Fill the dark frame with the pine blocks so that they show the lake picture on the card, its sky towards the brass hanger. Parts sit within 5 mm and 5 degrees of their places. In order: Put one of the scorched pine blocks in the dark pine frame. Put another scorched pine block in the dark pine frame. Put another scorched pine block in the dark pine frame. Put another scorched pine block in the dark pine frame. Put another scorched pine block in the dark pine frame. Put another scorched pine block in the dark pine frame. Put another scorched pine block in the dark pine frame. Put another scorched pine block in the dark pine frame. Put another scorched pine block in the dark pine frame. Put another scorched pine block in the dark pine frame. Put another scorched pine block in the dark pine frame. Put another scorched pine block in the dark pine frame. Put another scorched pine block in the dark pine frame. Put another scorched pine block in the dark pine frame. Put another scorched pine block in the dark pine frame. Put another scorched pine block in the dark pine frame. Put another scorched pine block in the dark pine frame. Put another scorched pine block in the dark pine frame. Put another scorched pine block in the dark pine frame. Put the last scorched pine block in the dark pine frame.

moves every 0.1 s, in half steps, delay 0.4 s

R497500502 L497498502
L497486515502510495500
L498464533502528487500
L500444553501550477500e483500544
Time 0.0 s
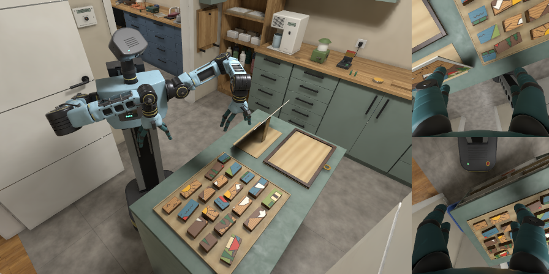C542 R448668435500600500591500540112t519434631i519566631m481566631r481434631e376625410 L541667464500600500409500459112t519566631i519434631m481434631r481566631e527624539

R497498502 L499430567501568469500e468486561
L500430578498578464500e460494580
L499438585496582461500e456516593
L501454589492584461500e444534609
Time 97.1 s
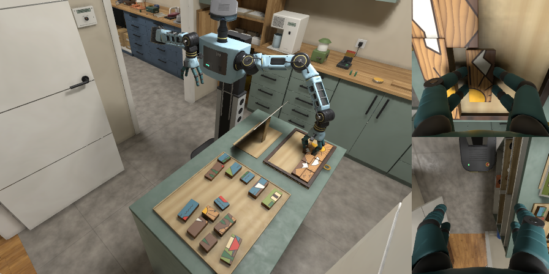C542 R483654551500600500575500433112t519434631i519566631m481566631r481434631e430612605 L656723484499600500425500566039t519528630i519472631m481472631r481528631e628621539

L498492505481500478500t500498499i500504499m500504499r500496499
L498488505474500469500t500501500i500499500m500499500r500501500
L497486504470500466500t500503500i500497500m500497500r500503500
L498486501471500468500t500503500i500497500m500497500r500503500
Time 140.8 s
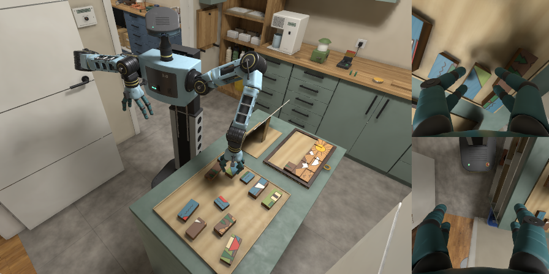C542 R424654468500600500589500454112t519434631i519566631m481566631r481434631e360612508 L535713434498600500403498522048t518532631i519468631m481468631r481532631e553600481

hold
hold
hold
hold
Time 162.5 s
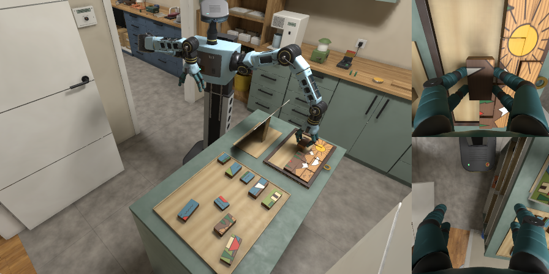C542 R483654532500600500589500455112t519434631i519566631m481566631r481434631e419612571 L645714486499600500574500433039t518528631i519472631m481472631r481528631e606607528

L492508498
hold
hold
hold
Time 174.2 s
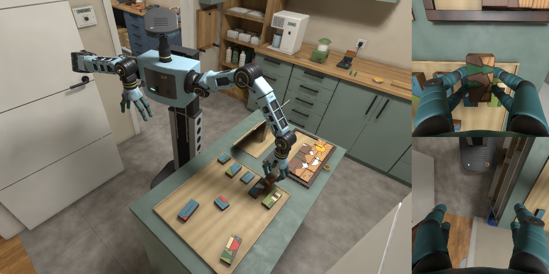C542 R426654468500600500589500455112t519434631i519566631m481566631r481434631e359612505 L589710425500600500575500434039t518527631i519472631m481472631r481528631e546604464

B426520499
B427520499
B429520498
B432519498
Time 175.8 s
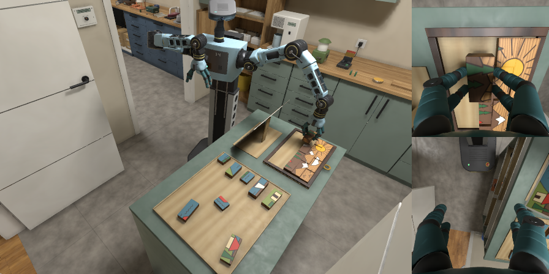C542 R494654544500600500588500453112t519434631i519566631m481566631r481434631e429612583 L657710498500600500574500432039t518527631i519472631m481472631r481528631e615604539

hold
hold
hold
L508508518498498501500
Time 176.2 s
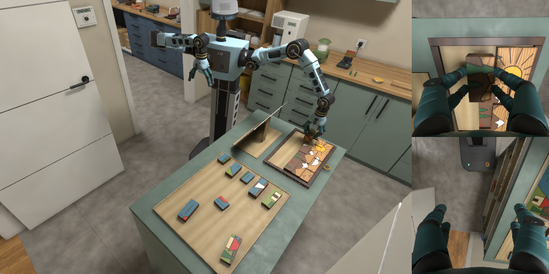C542 R496654546500600500588500453112t519434631i519566631m481566631r481434631e432612587 L659710501500600500574500432039t518527631i519472631m481472631r481528631e619604542

L512520530
L509536529498498501500
L506546519
L499544507
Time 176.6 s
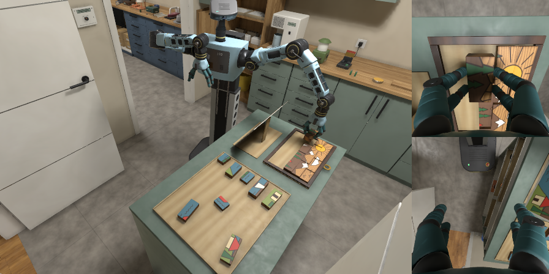C542 R496654546500600500588500453112t519434631i519566631m481566631r481434631e432612587 L659710501500600500574500432039t518527631i519472631m481472631r481528631e619604542

L495534498
L494526497
L495522498
L497518502
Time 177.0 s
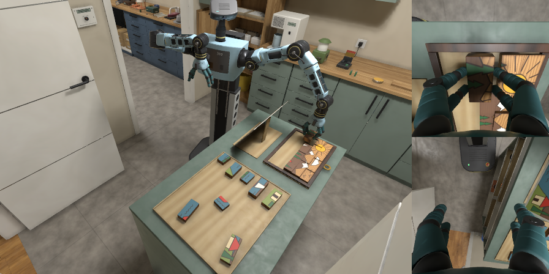C542 R496654546500600500588500453112t519434631i519566631m481566631r481434631e432612587 L660716504499600500574500433039t518527631i519472631m481472631r481528631e621606543

L498514501
hold
hold
hold
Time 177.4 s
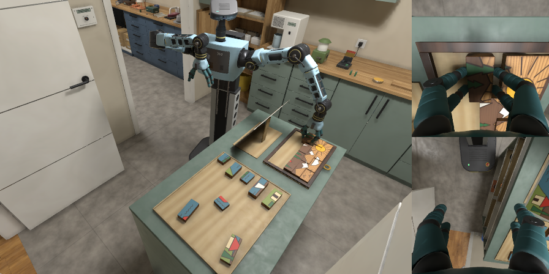C542 R496654546500600500588500453112t519434631i519566631m481566631r481434631e432612587 L660720503499600500574500433039t518527631i519472631m481472631r481528631e622610542

hold
L497496504494500494500t500496499i500507498m500507498r500493498
L498494505488500486500t500499500i500499500m500499500r500499500
L498490505482500480500t500502500i500498500m500498500r500502500
L501490502479500479500t500504500i500497500m500497500r500504500
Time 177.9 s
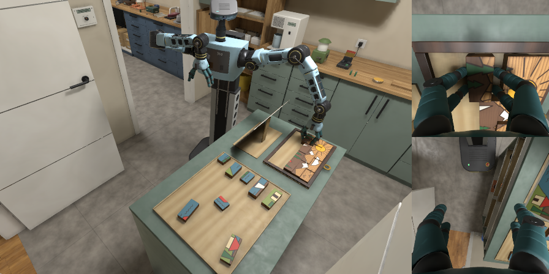C542 R496654546500600500588500453112t519434631i519566631m481566631r481434631e432612587 L660722503499600500574500433039t518527631i519472631m481472631r481528631e623612542

L510492494484500484500
L517494486
L523498483m500499500
L521498484
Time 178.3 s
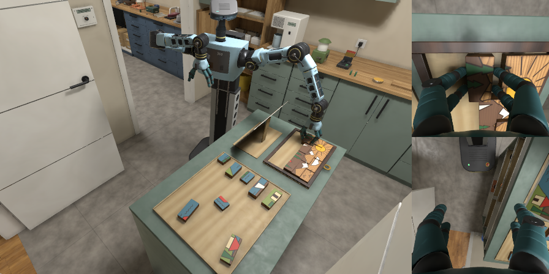C542 R496654546500600500588500453112t519434631i519566631m481566631r481434631e432612587 L660721503506600494574491433043t518529631i519470631m481470631r481529631e622609542

L515498489
hold
L501494502
L494490506
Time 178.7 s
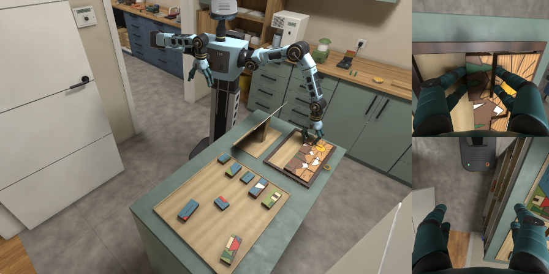C542 R496654546500600500588500453112t519434631i519566631m481566631r481434631e432612587 L662721501512599488573483434047t518532631i519468631m481468631r481532631e621607543

L493478508
L491466505
L486460483501496502500t500501500
L476460454505492504500
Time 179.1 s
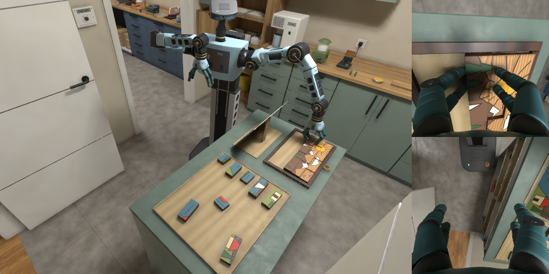C542 R496654546500600500588500453112t519434631i519566631m481566631r481434631e432612587 L664721500512599488573483434048t518532631i519467631m481467631r481532631e622609542

L464470410511480512500r500501500
L453482379518472520500
L453494379516468521500
L461498401512474518500
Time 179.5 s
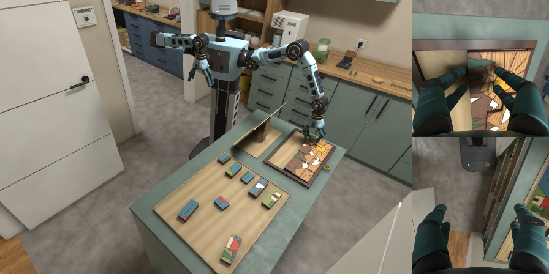C542 R496654546500600500588500453112t519434631i519566631m481566631r481434631e432612587 L662716499512599488574483435048t518532631i519467631m481468631r481532631e620605543

L475498438507482512500
hold
hold
hold
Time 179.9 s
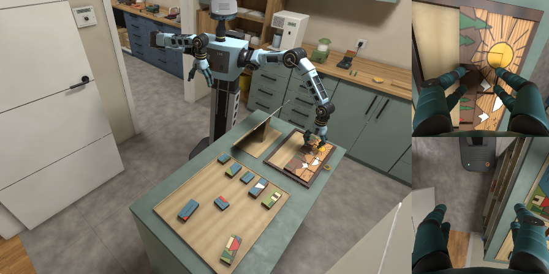C542 R496654546500600500588500453112t519434631i519566631m481566631r481434631e432612587 L655714482504600498583496444049t518532631i519468631m481468631r481532631e616612534

hold
hold
hold
B502499500
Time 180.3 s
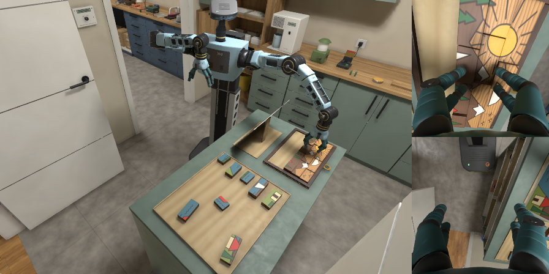C542 R496654546500600500588500453112t519434631i519566631m481566631r481434631e432612587 L653713476500600501586500449049t518532631i519468631m481468631r481532631e615620531

B506498500
B511497500
B517496500
B521495500
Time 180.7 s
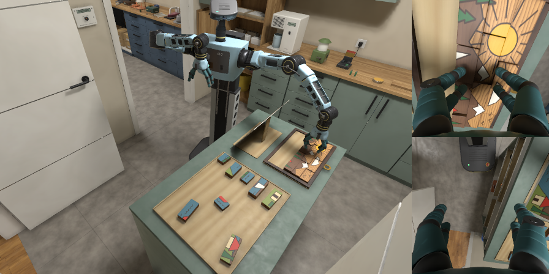C542 R496654546500600500588500453112t519434631i519566631m481566631r481434631e432612587 L653714476500600500586500449049t518532631i519468631m481468631r481532631e615620531

B526493501
B530492501
B535491501
B538490500
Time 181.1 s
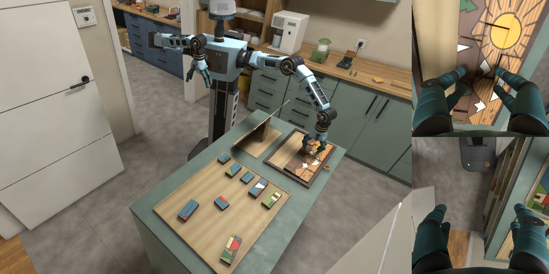C542 R492654542500600500588500453112t519434631i519566631m481566631r481434631e429612584 L650713472500600500586500449049t518532631i519468631m481468631r481532631e612620528

B542489500
B546488500
B549487501
B552486501
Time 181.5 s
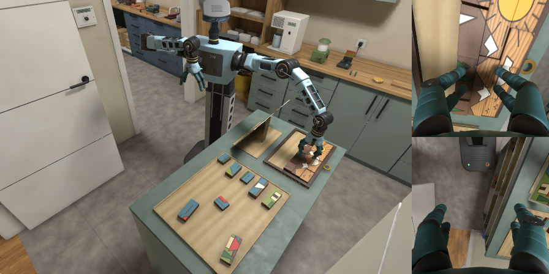C542 R484654532500600500588500453112t519434631i519566631m481566631r481434631e421612574 L641713462500600500586500449049t518532631i519468631m481468631r481532631e604620519

B555485501
B558485501
B560484501
B562484501
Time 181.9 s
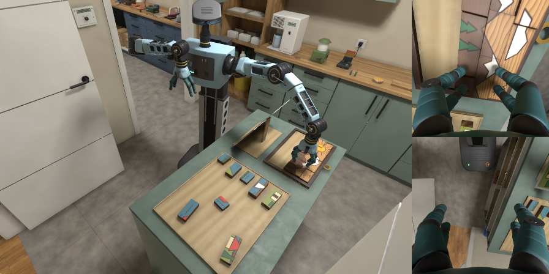C542 R470654518500600500589500453112t519434631i519566631m481566631r481434631e408612560 L628714448500600500586500450049t518532631i519468631m481468631r481532631e592620505

B563483501
B564483501
B565483501
B565483501
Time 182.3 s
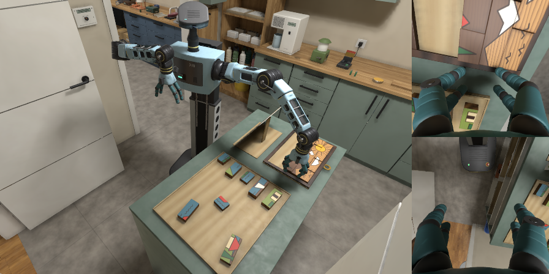C542 R454654499500600500589500454112t519434631i519566631m481566631r481434631e392612542 L612713430500600500586500450049t518532631i519468631m481468631r481532631e576620487

B565482501
B565482501
B564483501
B563484501
